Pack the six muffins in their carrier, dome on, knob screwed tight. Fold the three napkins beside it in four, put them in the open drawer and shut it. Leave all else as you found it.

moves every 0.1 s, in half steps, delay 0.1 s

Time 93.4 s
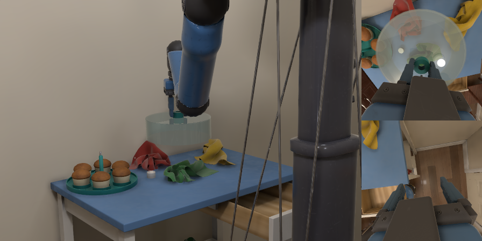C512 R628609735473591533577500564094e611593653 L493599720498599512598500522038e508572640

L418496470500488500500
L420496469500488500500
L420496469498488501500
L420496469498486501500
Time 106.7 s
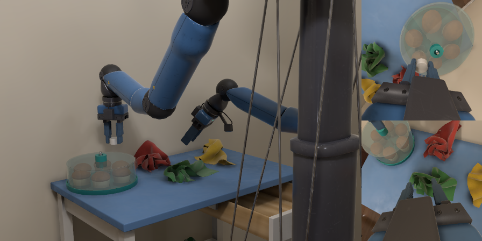C512 R500618701439577521534501594050e599593649 L440617698500600500402500520030e484571632

R404504481502486509500 L467500489500474500500
R404504481504486507500 L467500489500474500500
R404506481502486506500 L468500488500472500500
R405510482502488506500 L478504493500474500500
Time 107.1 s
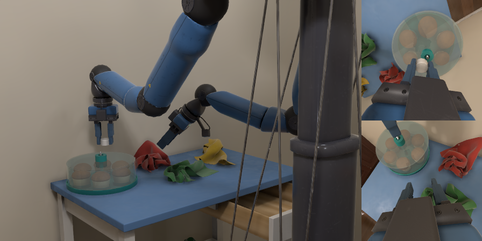C512 R478620696434573516524501597050e586590654 L433617695500600500400500499030e480569632

R406512486502488506500 L488510495500474500500
R415520494 L495512497501476502500
R429526501500498503500 L499512498500478500500
R446524502 L501508502500484500500
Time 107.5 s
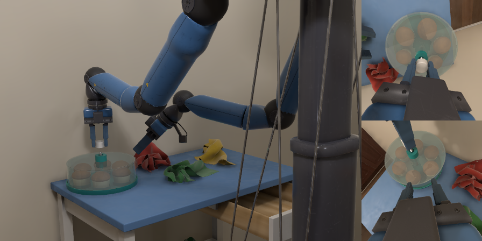C512 R459624694431571512518500598050e572585658 L430620694500600500402500480030e480569632

R463518503 L501506502500488500500
R481508503
hold
hold
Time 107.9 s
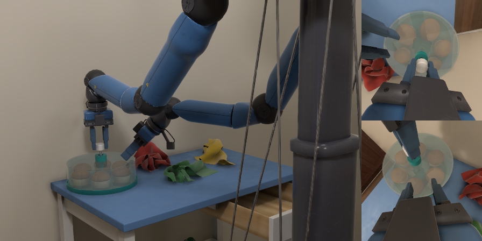C512 R452627694430570512518501598050e568583659 L430621694500600500404500473030e480569632

hold
hold
R500504500 L502504499
R498508501 L502508499
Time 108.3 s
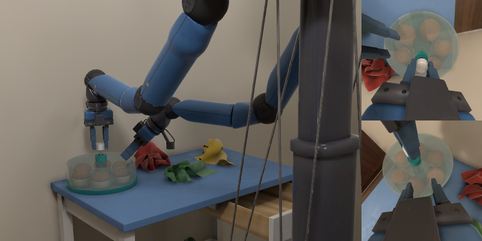C512 R452628694430570512518501598050e568583659 L430621694500600500404500473030e480569632

R498508501502500499500 L502508499
R501506502 L500506500
R502506499 L500506500
R502506499 L502504499
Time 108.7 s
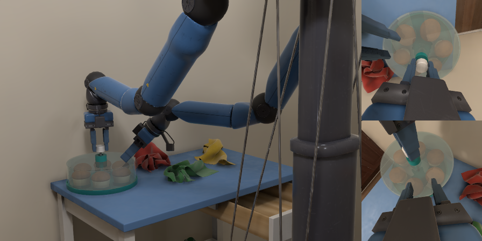C512 R452629694430571513518500598050e567583659 L430623694500600500404500473030e480569632

L502502499
L500502500
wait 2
L500502500500516500500
L500502500500530500500
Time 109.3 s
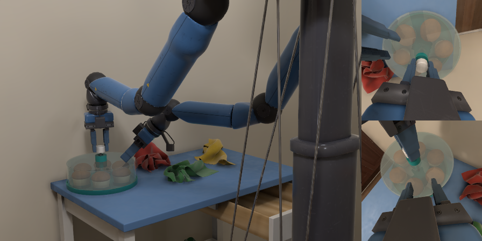C512 R452629694430570513518500598050e567583659 L430623694500600500403500474030e480569632

L500502500500536500500
L500502500499536498500
L500500500499536498500
L500500500500534500500
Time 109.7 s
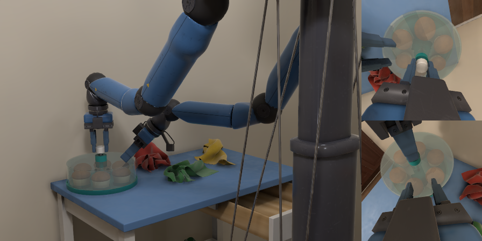C512 R452629694430570513518500598050e567583659 L431624694500600500400500502030e480569632

L500500500500520500500
hold
hold
L500500500500534500500
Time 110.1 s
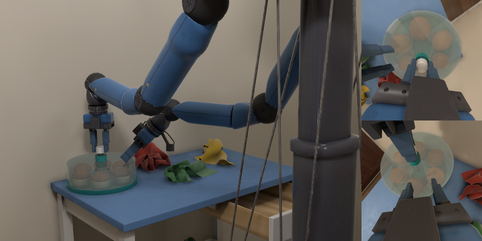C512 R452629694430570513518500598050e567583659 L431624694500600500401500514030e480569632

L500500500500566500500
L500500500500576500500
L500498500500578500500
L500498500500578500500
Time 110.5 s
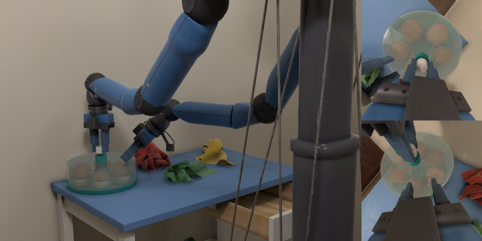C512 R452629694430570513518500598050e567583659 L431624694500600500419500558030e480569632

L500500500500578500500
L500500500500578500500
L500500500500578500500
L500500500500578500500
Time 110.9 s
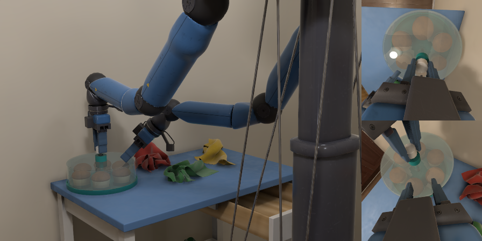C512 R452629694430570513518500598050e567583659 L431624694500600500466500594030e480569632

L500500500500576500500
L500500500500576500500
L500500500500578500500
L500500500500578500500
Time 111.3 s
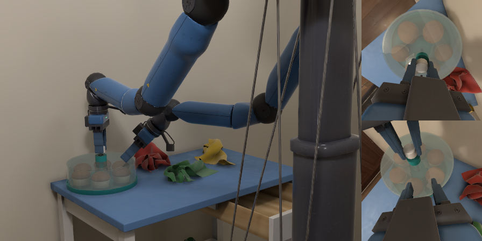C512 R452629694430570513518500598050e567583659 L431624694500600500524500597030e480569632

L500500500500578500500
L500500500500578500500
L498500501500572500500
L498500501500544500500
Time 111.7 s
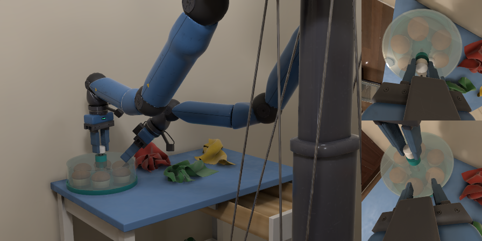C512 R452629694430570513518500598049e567583659 L431624694500600500574500567030e480569632

L500498500500514500500
hold
L500500500500500500500
L500500500500504500500
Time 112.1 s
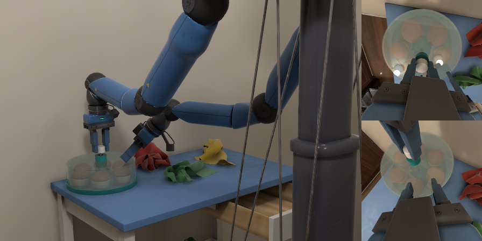C512 R452629694430570513518500598049e567583659 L431624694500600500582500557030e480569632

L500502500500516500500
L500502500500528500500
L500502500500534500500
L500500500500536500500
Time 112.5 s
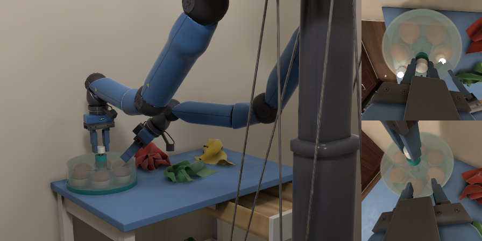C512 R452629694430570513518500598049e567583659 L431624694500600500590500543030e480569631

L500502500500536500500
L500502500500534500500
L500500500500520500500
hold
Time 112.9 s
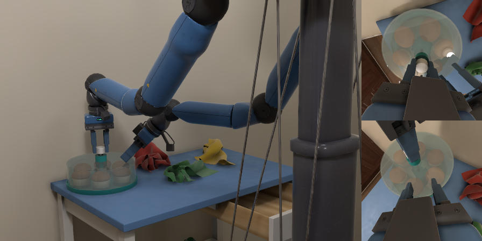C512 R452629694430570513518500598049e567583659 L431624694500600500598500519030e480569631

hold
L500500500499500498500
hold
L500500500500516500500
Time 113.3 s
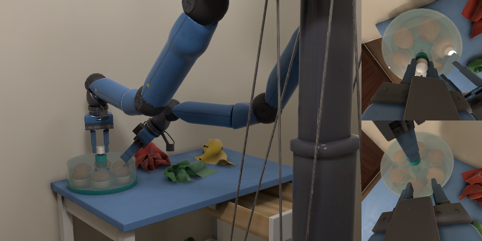C512 R452629694430570513518500598049e567583659 L431624694500600500598500518030e480569632

L500500500500546500500
L500500500500564500500
L501500502500568500500
L501500502500570500500
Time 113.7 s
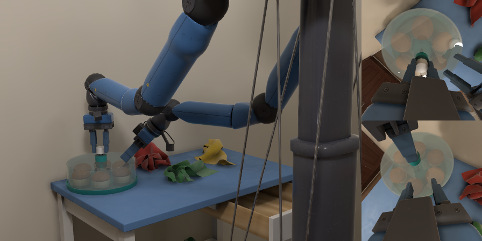C512 R452629694430570513518500598049e567583659 L431624694500600500598500482030e480569632

L500500500500570500500
L500500500500570500500
L501500502500570500500
L501500502500570500500
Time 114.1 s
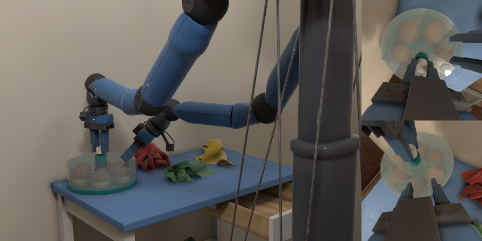C512 R452629694430570513518500598049e567583659 L430624694500600500575500434030e480569632

L500500500500568500500
L500500500502568499500
L501500502499570498500
L501500502500570500500
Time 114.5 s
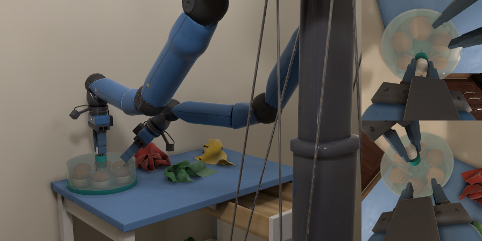C512 R452629694430570513518500598049e567583659 L430624694500600500531500405030e480569632

L501498502500570500500
L502498499500570500500
L502500499500570500500
L500500500500570500500
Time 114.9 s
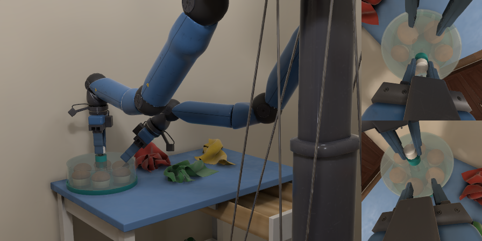C512 R452629694430570513518500598049e567583659 L430624694499600500478500402030e480569632

L502500499499570498500
L502500499499554498500
L502500499500524500500
hold
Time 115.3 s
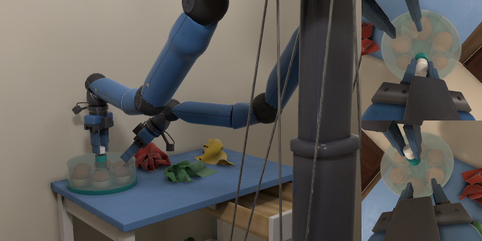C512 R452629694430570513518500598049e567583659 L430624694500600500438500421030e480569632

hold
L500500500499500498513
hold
hold
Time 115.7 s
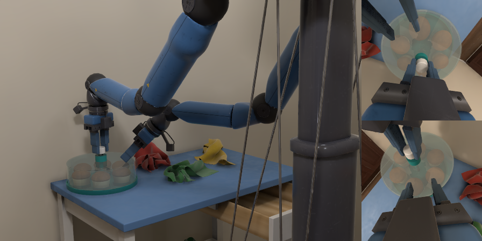C512 R452629694430570513518500598049e567583659 L430624694500600500438499422030e480569632

L500500500
hold
L500500500
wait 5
L498502501
hold
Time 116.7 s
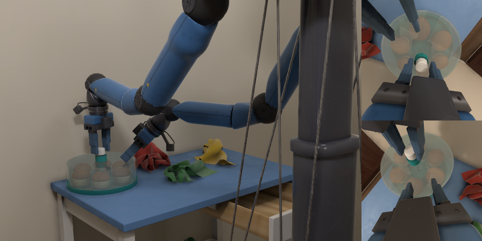C512 R452629694430570513518500598049e567583659 L431624694500600499438499422043e480569632

hold
hold
L499498498500458500500
L499500498500414500500
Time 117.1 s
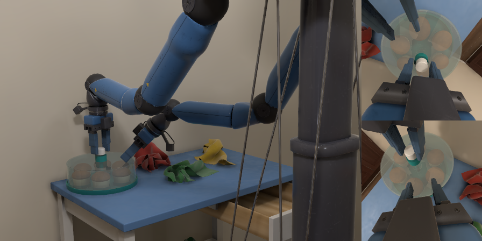C512 R452629694430570513518500598049e567583659 L430624694500600499449499414043e480569632

L500500500500400500500
L500500500500400500500
L500500500500402500500
L500500500500400500500
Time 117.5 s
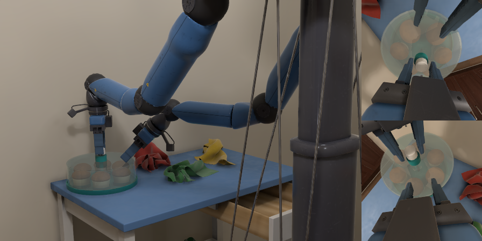C512 R452629694430570513518500598049e567583659 L430624694500600500522499402043e480569632

L500500500500400500500
L500500500500400500500
L500500500500400500500
L500500500500400500500
